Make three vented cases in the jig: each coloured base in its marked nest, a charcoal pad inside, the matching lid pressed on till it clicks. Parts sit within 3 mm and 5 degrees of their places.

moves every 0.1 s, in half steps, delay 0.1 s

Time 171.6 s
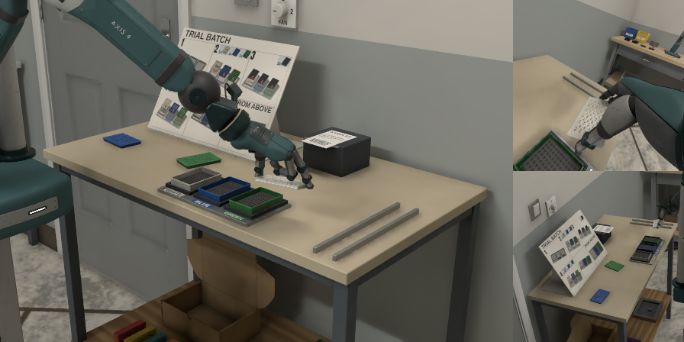C521 R507620560521591537587499452065t515492624i515600625m506543571e399521551

R410476498488488508500
R432480499489490507500
R454484500493492505500
R477492500
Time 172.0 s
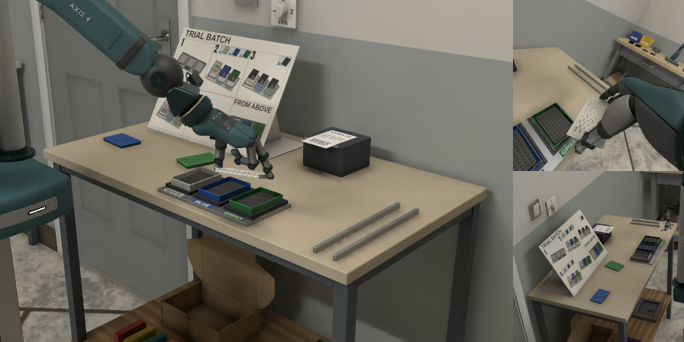C521 R493616559516594532591499458065t515492624i515600625m506543571e387517551

hold
hold
hold
R499500502 B503500500
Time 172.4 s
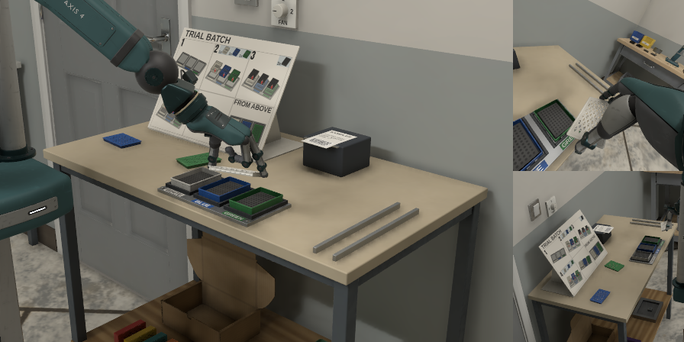C521 R491615559514594531591500459065t515492624i515600625m506543571e384516551

B513500501
B526500502
B539500503
B550500505
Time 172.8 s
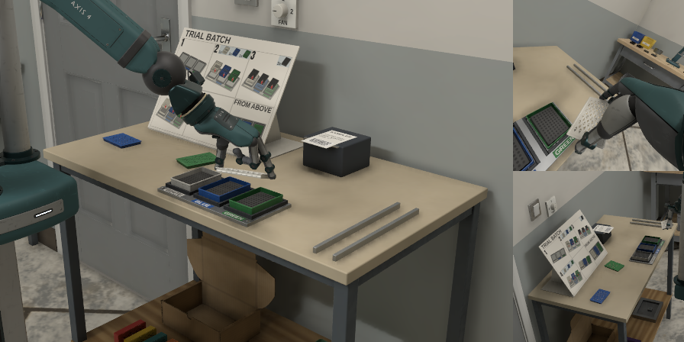C521 R496615555514594531591500459065t515492624i515600625m506543571e388516548

B557500506
B561500507
B561500508
B558500508
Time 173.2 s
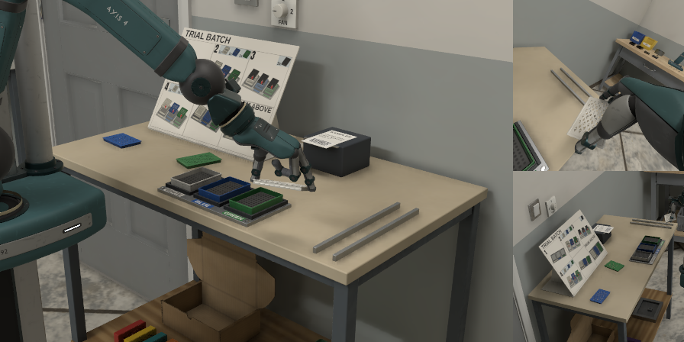C521 R514615540513594532592500461065t515492624i515600625m506543571e405516532

B552500507
B543500506
B531500504
B517500502
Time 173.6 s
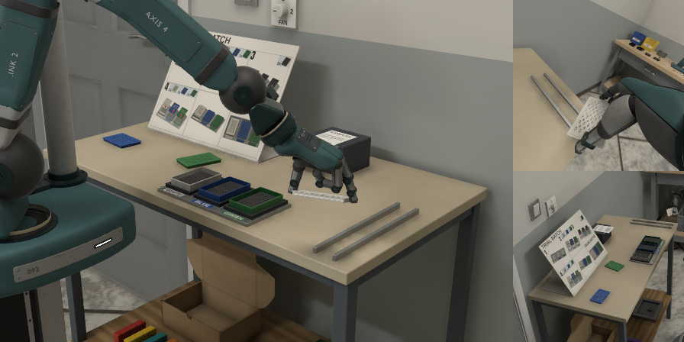C521 R530615528513594532593500463065t515492624i515600625m506543571e422516517

B505500503
B500500509
B500500521
B500500533
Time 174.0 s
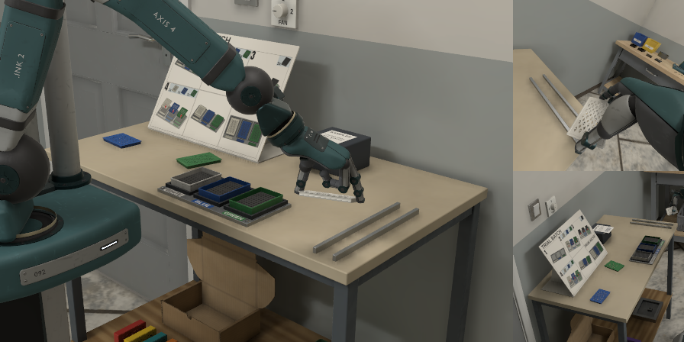C521 R531615531512594532594500466065t515492624i515600625m506543571e425516515

R500500500 B500500544
B500500554
R499500502 B500500562
B500500568
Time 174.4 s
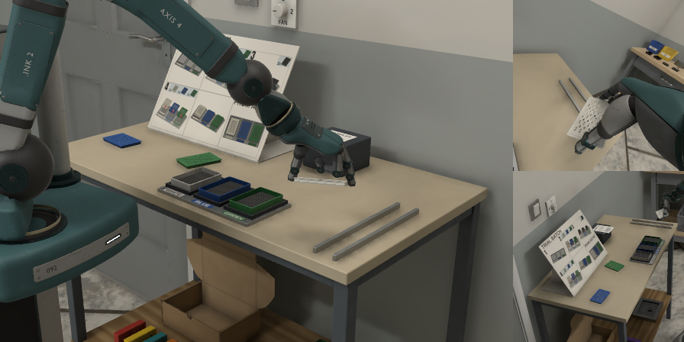C521 R529615549507594534598500478065t515492624i515600625m506543571e426516519

B500500573
B500500576
B500500578
R499500502500498500500 B500500577
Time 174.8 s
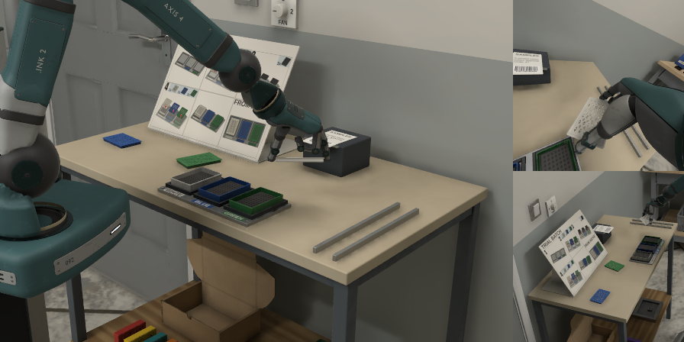C521 R520615579500594535600500501065t515492624i515600625m506543571e426516526

B500500576
R500500500500500500500 B500500571
B500500566
B500500558
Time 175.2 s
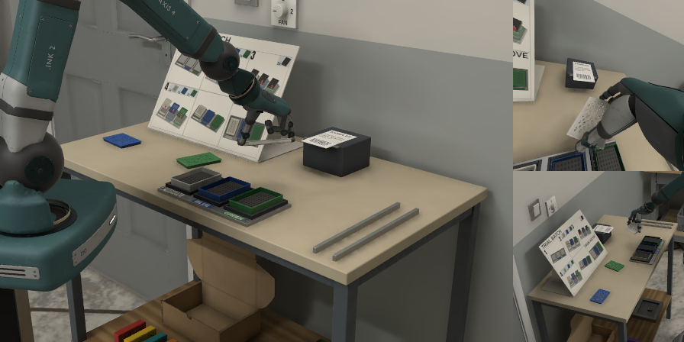C521 R502615609491594533597500526065t515492624i515600625m506543571e424516536

B500500549
R501498498 B500500539
B500500529
R501500498 B500500517
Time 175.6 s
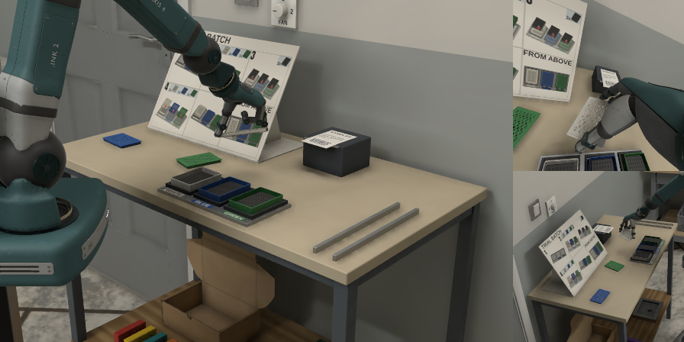C521 R490615622487594532593500537065t515492624i515600625m506543571e422516540

R501500498
hold
hold
hold
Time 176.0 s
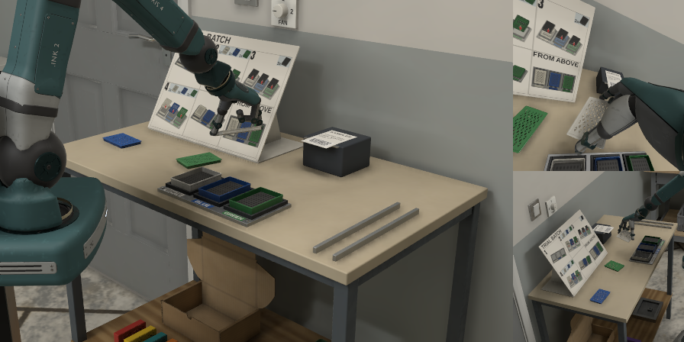C521 R490615623487594532592500538065t515492624i515600625m506543571e422516540

R485506493498492496500 B500500500
R471510485493484492500
R461514479490480490500
R452518477489476489500
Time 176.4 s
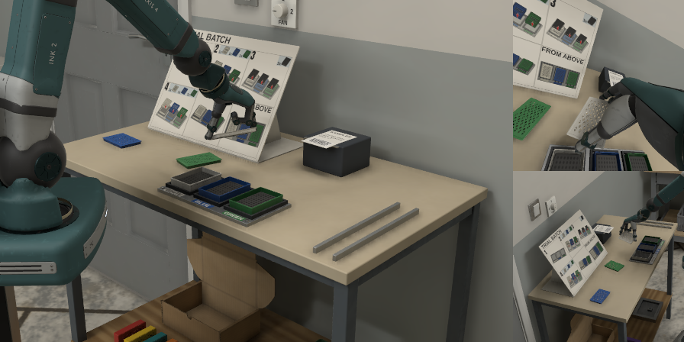C521 R486616621489595527589497545065t515492624i515600625m506543571e420515539

R447520476488474486500
R446520475488472486500
R447518476490474487500
R451518479489476489500
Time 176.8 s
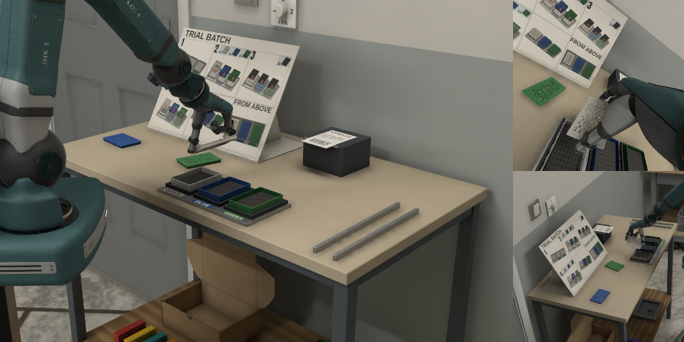C521 R475621615495598518578493562065t515492624i515600625m506543571e416514534

R460516483492480491500
R469510488495484493500
R482506494
R494502498498496499500
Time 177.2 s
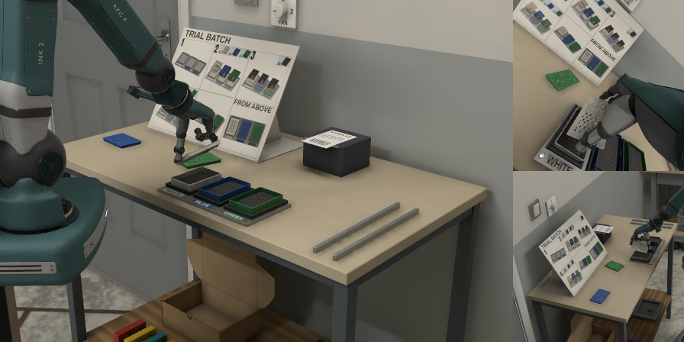C521 R467624611500599512568491573065t515492624i515600625m506543571e412513531

hold
hold
Rt499504501
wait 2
R500520500
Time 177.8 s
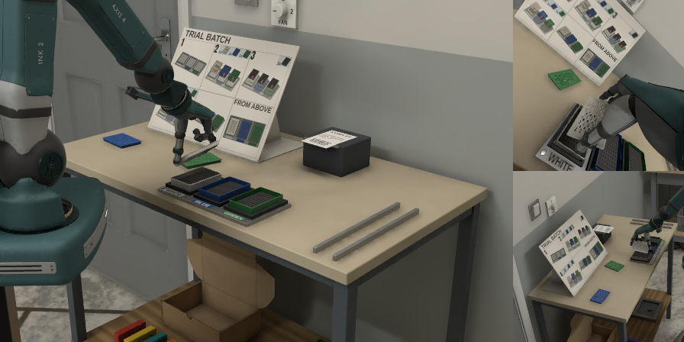C521 R467624611500599512568492573065t515492624i515600625m506543571e412513531

R499538502499500502500
R499534502
R498520499
R494508498
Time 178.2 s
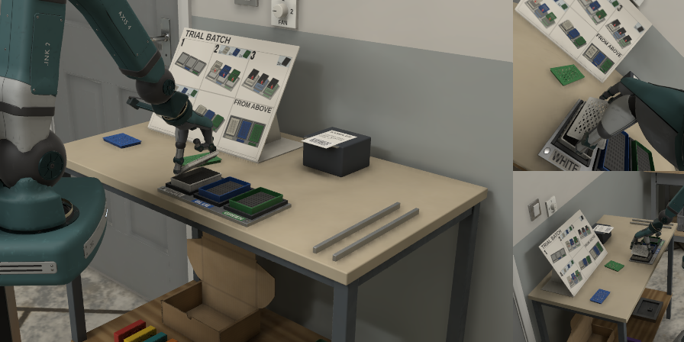C521 R467630611499599511568493573065t514492624i515600625m506543571e416514536

R490502500502500501500
R487500500
R487500500
R493502502496500505500
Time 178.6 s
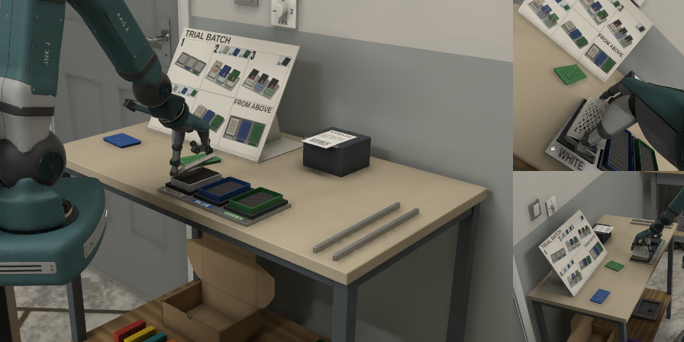C521 R465631611498599512568492573065t514492624i515600625m506543571e415514535

R498506503492500507500
R503510500491500505500t501504500i500495501
R505512497492500504500
R505512497
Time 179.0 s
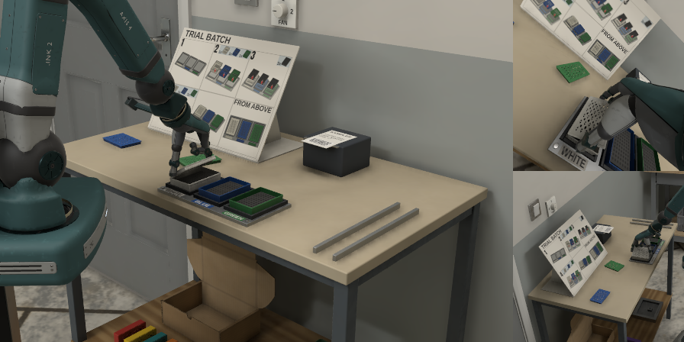C521 R465632611494600507568499574064t514493624i515602625m506543571e416514537

R505510497
R504510495
R502510497
R501510498
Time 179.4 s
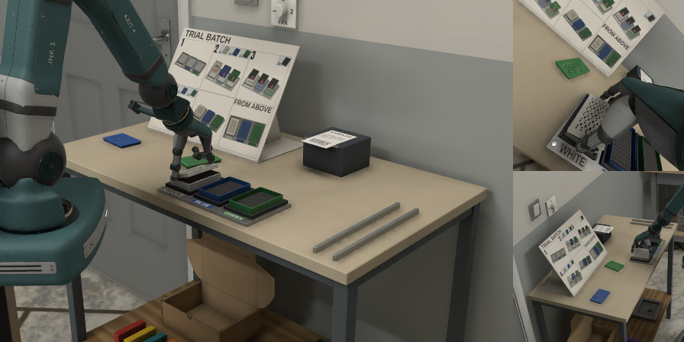C521 R466635610494600505568500573064t515493624i514601625m506543571e418515538

R501510498
R504508498498500499500
R508506499
R508504499
